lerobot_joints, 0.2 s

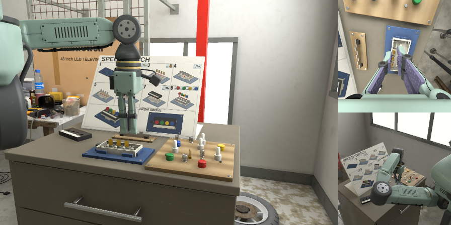R joints -70 103 75 125 71 94 14, 598 28 67, 0 0 -100, -95 -31 0, 12. Torso joints 577. Base. Camera 81 -338 246, 88 42 -22, 44 -90 1
{"j1.pos": -69.6, "j2.pos": 103.5, "j3.pos": 75.1, "j4.pos": 125.2, "j5.pos": 70.6, "j6.pos": 94.0, "j7.pos": 14.1, "grip.pos": 10, "t1.pos": 577.3, "forward.pos": 0.0, "left.pos": 0.0, "turn_left.pos": 0.0}

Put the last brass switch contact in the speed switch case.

{"j1.pos": -66.5, "j2.pos": 106.6, "j3.pos": 76.5, "j4.pos": 124.6, "j5.pos": 68.8, "j6.pos": 91.3, "j7.pos": -3.2, "grip.pos": 10, "t1.pos": 577.3, "forward.pos": -0.1, "left.pos": 0.0, "turn_left.pos": 0.0}
